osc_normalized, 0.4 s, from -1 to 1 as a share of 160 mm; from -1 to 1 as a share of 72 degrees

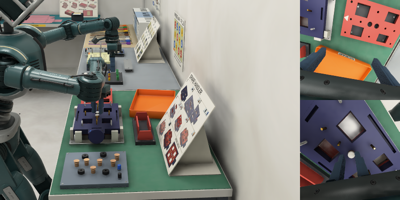R 369 22 77, 0 -1 -100, -87 49 0, 24. L 439 308 197, 1 -1 -100, -2 100 -1, 110. Base. Camera 427 -1732 763, 9 94 -34, 100 -9 2

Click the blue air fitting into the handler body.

[0.099, -0.479, 0.174, 0.001, -0.002, 0.038, 0.57, 0.000, 0.000, 0.000, 0.000, 0.000, 0.000, -1.00, 0.000, 0.000, 0.000]
